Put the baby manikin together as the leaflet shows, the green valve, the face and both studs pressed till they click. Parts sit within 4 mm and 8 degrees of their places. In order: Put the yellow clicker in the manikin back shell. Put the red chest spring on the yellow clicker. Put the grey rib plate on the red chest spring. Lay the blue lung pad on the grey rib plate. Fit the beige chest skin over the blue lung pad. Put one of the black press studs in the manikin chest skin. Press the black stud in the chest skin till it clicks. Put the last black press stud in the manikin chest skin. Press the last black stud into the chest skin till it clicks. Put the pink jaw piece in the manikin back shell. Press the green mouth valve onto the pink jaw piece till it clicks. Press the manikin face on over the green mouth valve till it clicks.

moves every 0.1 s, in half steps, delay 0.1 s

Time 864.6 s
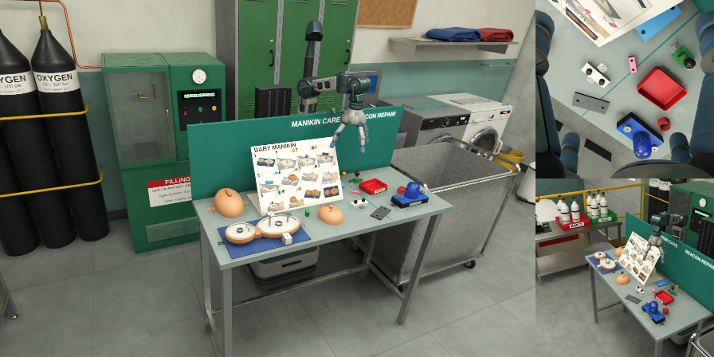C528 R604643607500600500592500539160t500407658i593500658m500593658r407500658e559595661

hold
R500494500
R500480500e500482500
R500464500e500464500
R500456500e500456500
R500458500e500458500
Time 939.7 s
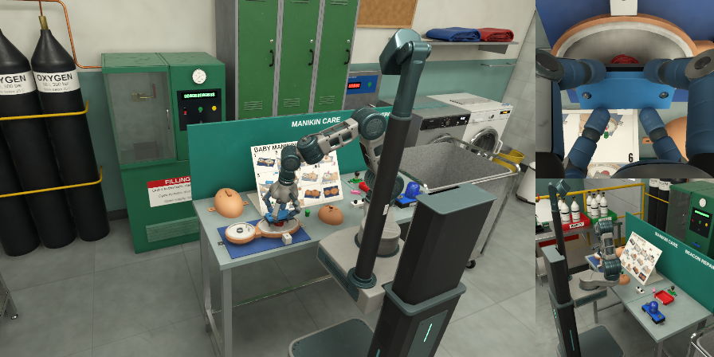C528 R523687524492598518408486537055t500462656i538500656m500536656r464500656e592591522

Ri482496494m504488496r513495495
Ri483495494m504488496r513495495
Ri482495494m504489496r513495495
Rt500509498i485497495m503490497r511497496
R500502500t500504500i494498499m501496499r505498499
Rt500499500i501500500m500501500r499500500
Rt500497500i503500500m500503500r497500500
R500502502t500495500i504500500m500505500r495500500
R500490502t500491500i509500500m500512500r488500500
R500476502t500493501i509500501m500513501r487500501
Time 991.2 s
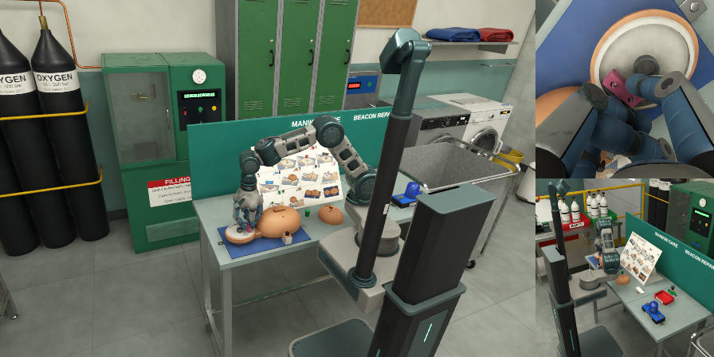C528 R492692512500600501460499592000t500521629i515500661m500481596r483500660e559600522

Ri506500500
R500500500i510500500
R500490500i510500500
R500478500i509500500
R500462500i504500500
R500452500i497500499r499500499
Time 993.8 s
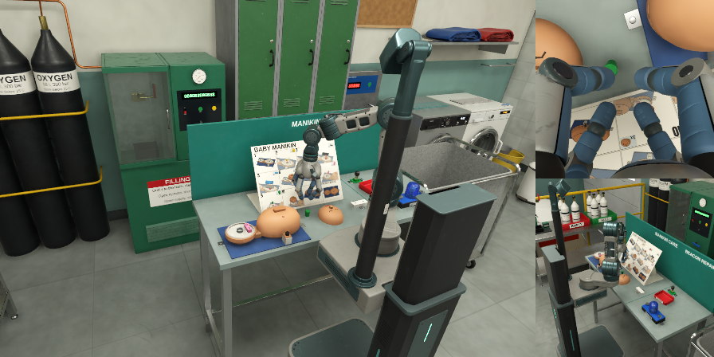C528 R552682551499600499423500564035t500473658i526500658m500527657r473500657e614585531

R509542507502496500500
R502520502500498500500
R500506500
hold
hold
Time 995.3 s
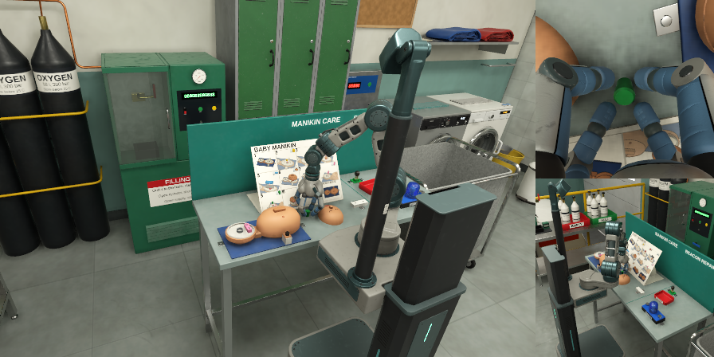C528 R556702554500600500420499560035t500473658i526500658m500527657r473500657e605588534

Rt500506500i495500500m500496501r504500501
hold
Rt500506500i494500500m500495500r505500500
Rt500506500i494500500m500494500r506500500
Rt500506500i494500500m500494500r506500500
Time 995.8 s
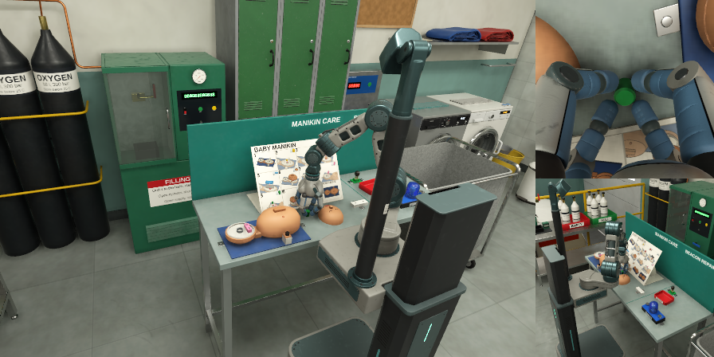C528 R556702554500600500420499560025t500479658i522500658m500523658r477500658e606588534

Rt500506500i494500500m500495500r506500500
Rt500505498i493500497m500493497r507500497
Rt500513492i480500488m500479488r520500488
Rt500521486i468500478m500467478r532500478
Rt500524485i465500475m500464475r535500475
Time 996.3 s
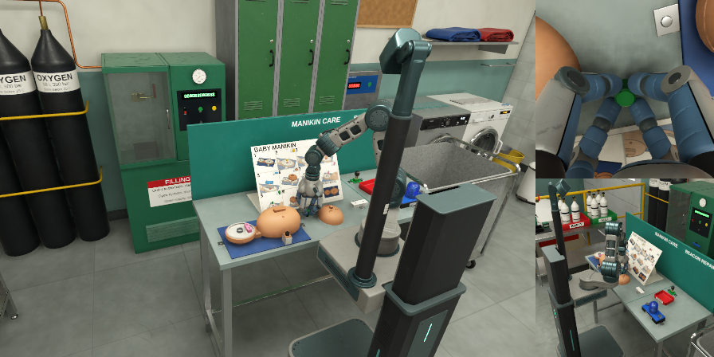C528 R556702554500600500420499560016t500484658i517500658m500519658r482500658e606588534

R500498500t500523486
R500486500t500522486
R498468500r534500476
R494442497500498500500
R485420492500496500500
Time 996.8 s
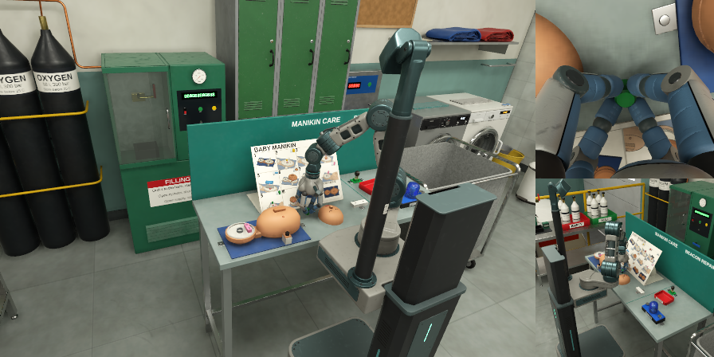C528 R556699554499600500420499560015t500485657i517500657m500519657r483500657e608587533

R465402478500494500500
R443396464500492498500
R419408449500492498500
R404428439500492498500
R393450432500490498500
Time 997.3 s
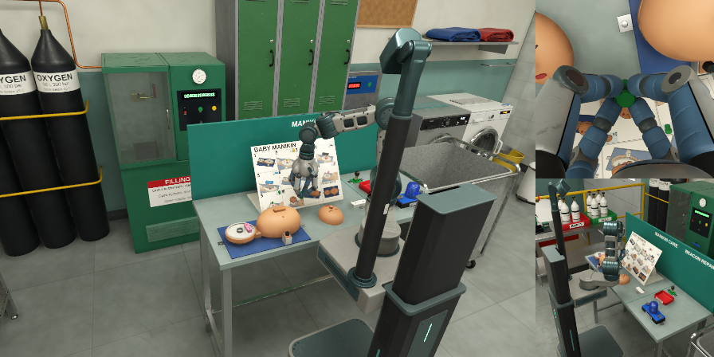C528 R544675546499600501417499556015t500485656i516500657m500519657r483500657e611585530

R387468429500490500500
R382484425500490500500e396520492
R384494423500490500500e391524485
R384508423498490500500e387528479
R387522427498490502500e388532475
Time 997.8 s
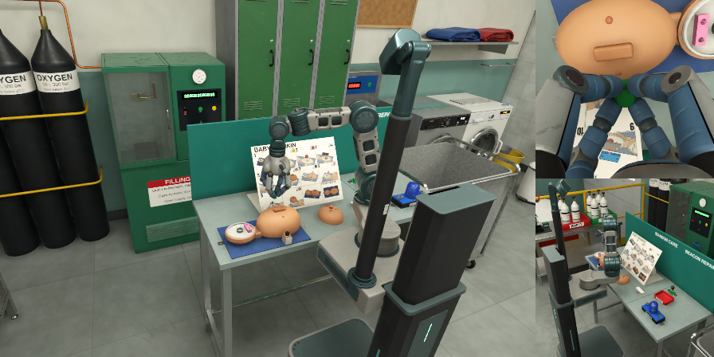C528 R515666528501600501412500548015t500485656i516500657m500519657r483500657e585588529

R391542430500490502500
R402556437500492502500
R426572452500494502500
R454580471500496502500
R480564488
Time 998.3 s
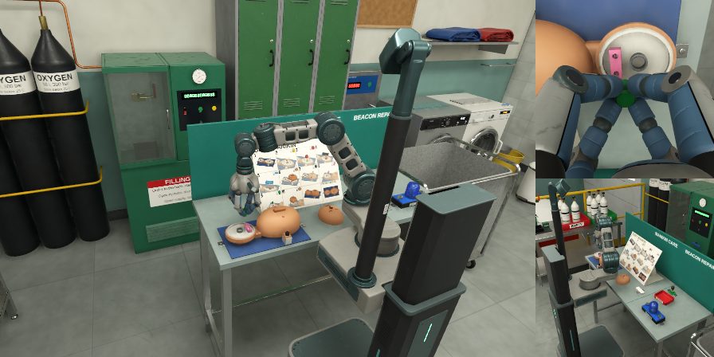C528 R488678510501600500409501541015t500485656i516500657m500519657r483500657e557598521

R494542497
R500522500
R502508502498498502500
hold
Rt500521487i466501475m500464474r534501476
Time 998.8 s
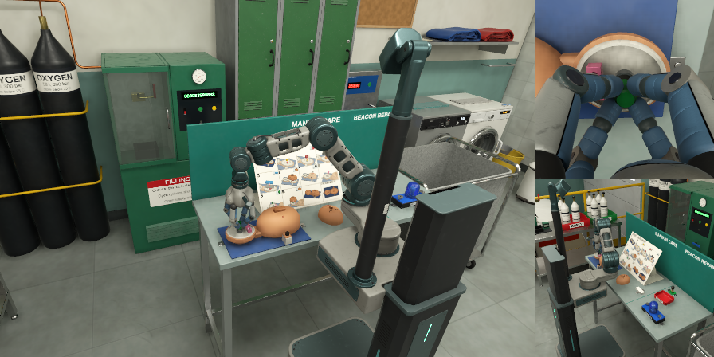C528 R485688509500600500408500540015t500485656i516500657m500519657r483500657e553601520

hold
R502502500500502500500
R502504500
R502508498
R502510498
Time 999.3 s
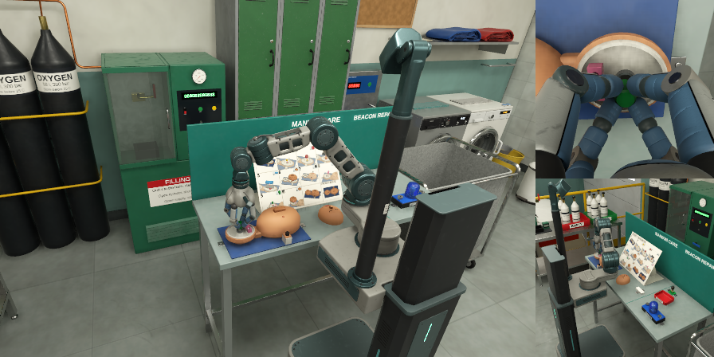C528 R485689509500600500409500541015t500485657i516500657m500518657r483500657e553601520

R500512500
R500512502
R502514502
R502516502
R500518502
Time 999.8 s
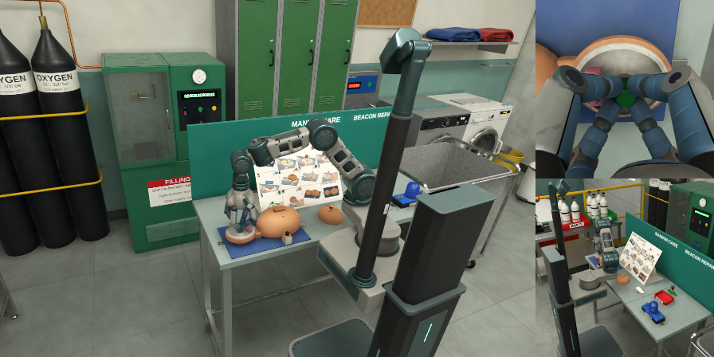C528 R485691508499600500409499541015t500485656i516500657m500518657r483500657e553602520

R500520502
R500520502
R500524502
R500528502t500523486i466500476m500466476
R500532502
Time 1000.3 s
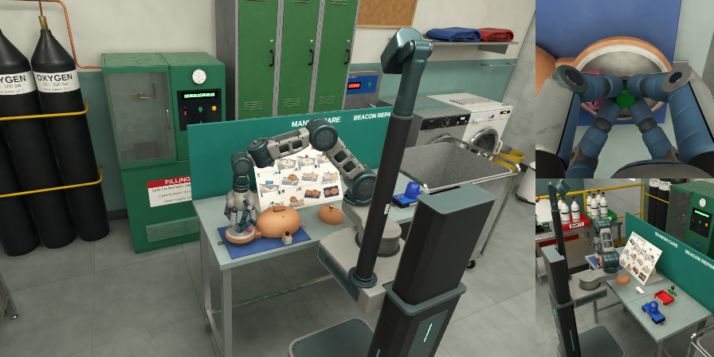C528 R485692508499600500409499541014t500484656i516500657m500518657r483500657e553602520

R496502500500500500500
R498502502
hold
hold
hold
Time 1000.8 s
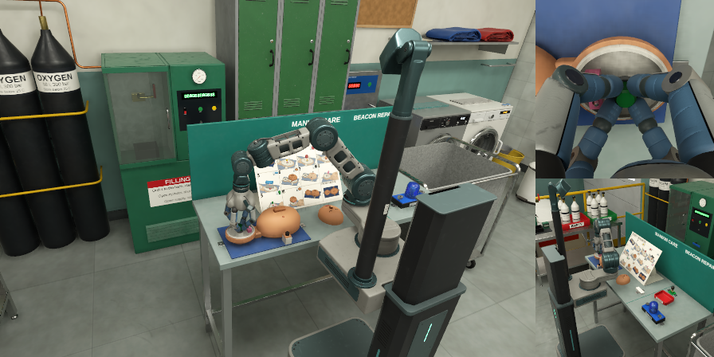C528 R485692508499600500409499541015t500484656i516500657m500518657r483500657e553602520

hold
R500504502t500520488i469500479m500469479r531500479
R500506502502500498500t500510495i485500492m500485492r515500492
Rt500499500i501500500m500501500r499500500
R500502502t500497500i502500500m500502500r497500500
R500492502t500496500i504500500m500504500r496500500
R502478502t500492500i507500500m500507500r493500500
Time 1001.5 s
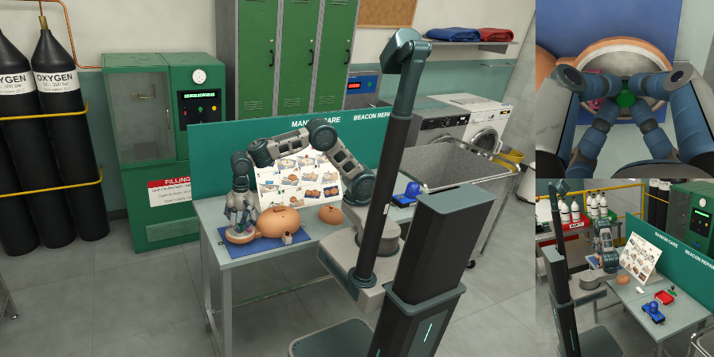C528 R485692508500600501409499541019t500482657i519500657m500520657r481500657e553602520

R506458503i508500500
R517444508t500495501i505500500m500503500
R545440523500498500500
R575442537500496500500
R598452547500496500500
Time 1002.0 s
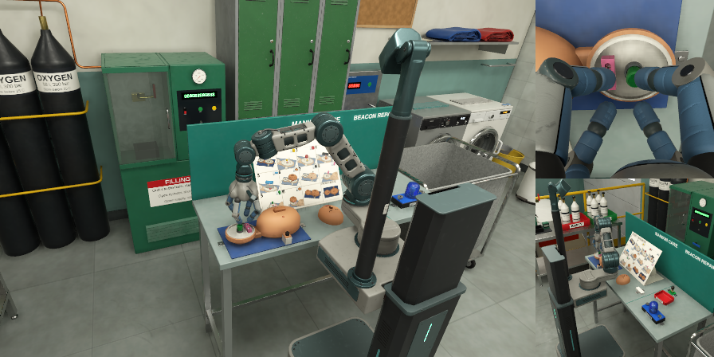C528 R492680512499600501408499540034t500474657i527500657m500527657r474500657e565595523

R611466553500494498500
R616478557500494498500
R618484558500494498500
R620488556500494498500
R620494556500494498500
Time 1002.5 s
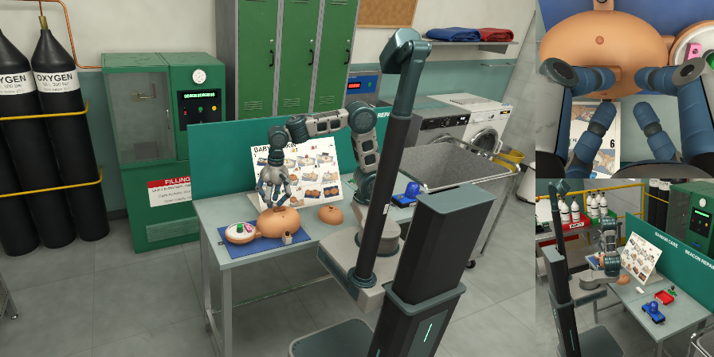C528 R519672525499600501407499536034t500474658i527500657m500527657r474500657e589587528

R620500558500494498500
R620502558500494498500
R618506558500494498500
R618512556500494498500
R616520557500494498500
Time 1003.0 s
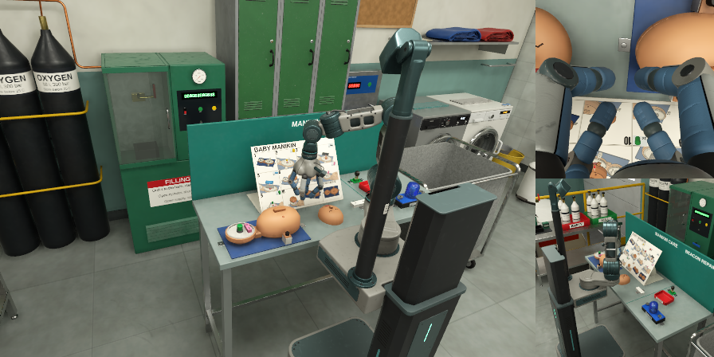C528 R551672540499600500405499530034t500474658i527500657m500527657r474500657e619584528

R611526555
R596536547502498498500
R575542535502496498500
R543538523
R520530512
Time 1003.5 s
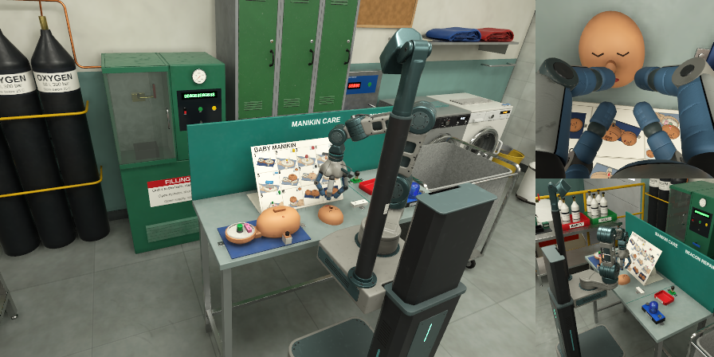C528 R578680553499600500403499526034t500474658i527500657m500527657r474500657e636584521

R506518503
hold
hold
hold
R498508500t500503499i497500499m500497499r503500499
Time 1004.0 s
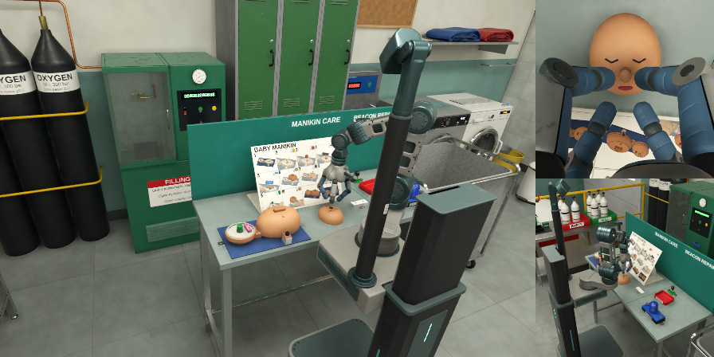C528 R580684554500600501403500526034t500474658i527500657m500527657r474500657e635584521

R498518500t500510496i486500494m500486494r514500494
R498534500498500498500t500504498i494500498m500494498r506500498
R500542498t500509496i485500494m500485494r515500494
R500536498500500500500t500499501i501500501m500501501r499500501
R500524500t500505498i492500497m500493497r507500497
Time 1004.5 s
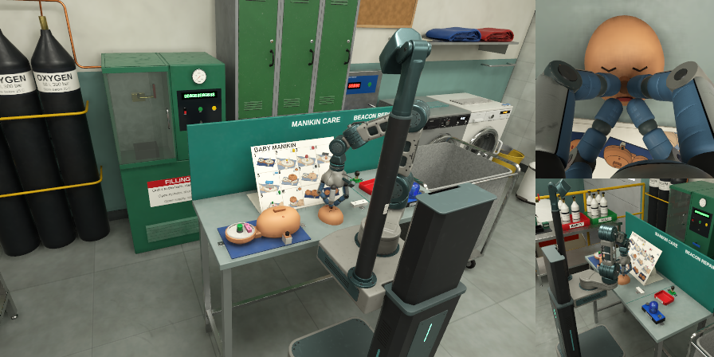C528 R580692554501600499403501526012t500483654i514500653m500514653r486500653e630584524

R500512500t500493504i510500505m500510505r489500505
R500504500
Rt500492503i512500505r489500505
Rt500497501i506500502r496500502
Rt500505500i496500501m500496501r504500501
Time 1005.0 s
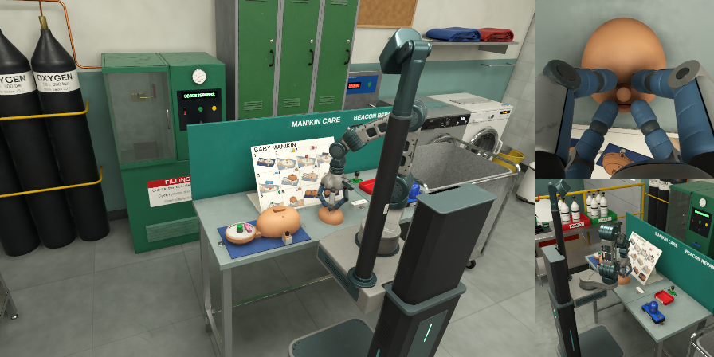C528 R580694554500600500403500526028t500476658i524500657m500523657r476500657e629584525

Rt500505500i495500500r505500500
Rt500506500i494500500m500495500r506500500
Rt500506500i494500500m500494500r506500500
Rt500506500i494500500m500494500r506500500
Rt500506500i494500500m500494500r506500500
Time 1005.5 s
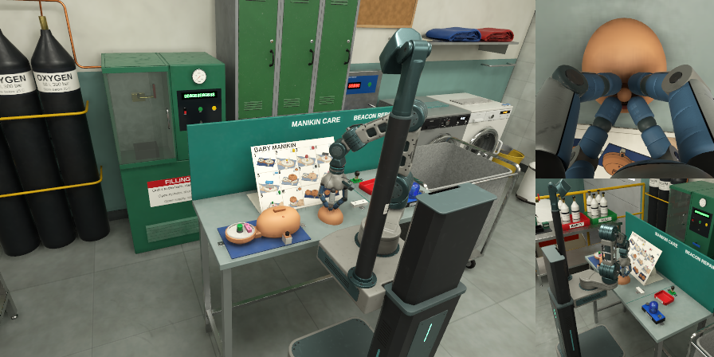C528 R580694554500600500403500526013t500484658i516500658m500516658r484500658e629584525

Rt500502499i498500499m500498499r502500499
Rt500509495i487500493m500487493r513500493
Rt500516490i477500485m500476485r523500485
Rt500520487i470500480m500470479r530500480
R500498500t500519488i471500481r529500481
R500486500i472500481m500471480r528500481
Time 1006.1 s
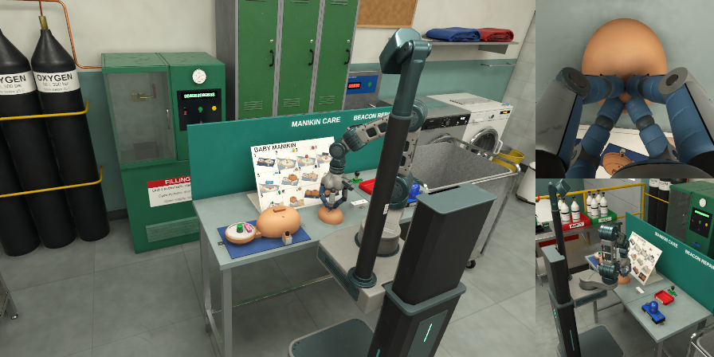C528 R580694554500600500403500526009t500486657i514500657m500514657r486500657e629584525

R498470500500502500500
R494446499500510500500
R487424493500520500500
R468404484500530500500
R447396474500538500500
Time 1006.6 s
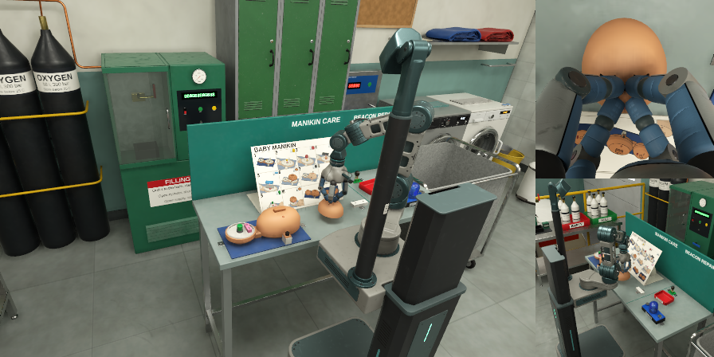C528 R579683553500600500406500533009t500486657i514500657m500514657r486500657e634584522

R421406465498546498500
R404424455498552498500
R393442448500556500500
R387456445500558500500
R382468444498560500500
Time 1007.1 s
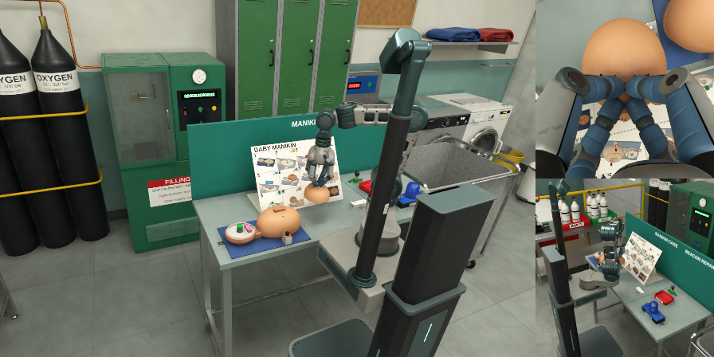C528 R558660544500600500428500569009t500486657i514500657m500514657r486500657e627584526

R380480444498560500500
R380490442500560500500
R380496442500560502500
R378504442500560502500
R380512444500558502500e381524484
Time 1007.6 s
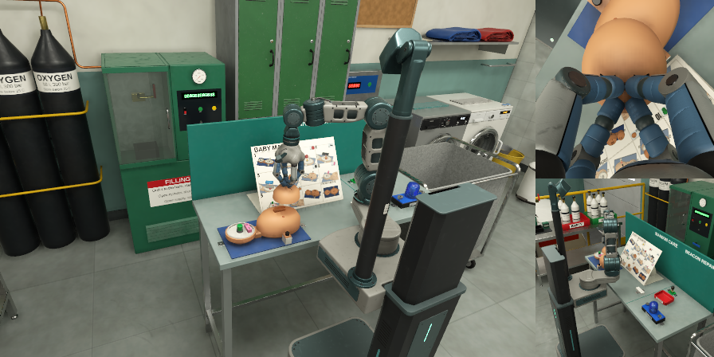C528 R526655528501600500475500597009t500486657i514500657m500514657r486500657e598584529

R382524444500554502500
R389536445500550502500
R398552452500546502500
R413568460500538504500
R445576474498528504500
